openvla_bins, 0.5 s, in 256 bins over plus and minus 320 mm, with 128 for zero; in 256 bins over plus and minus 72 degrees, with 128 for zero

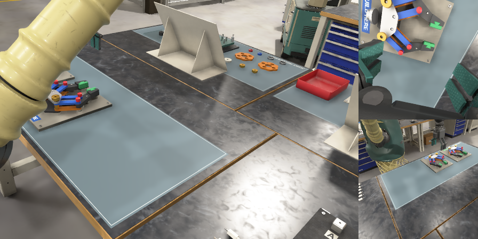R -349 -241 1118, -9 84 54, 71 -33 62, 112. Base. Camera 648, 9 -84 -54

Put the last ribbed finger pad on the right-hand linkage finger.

128 128 127 128 128 128 255 128 128 128
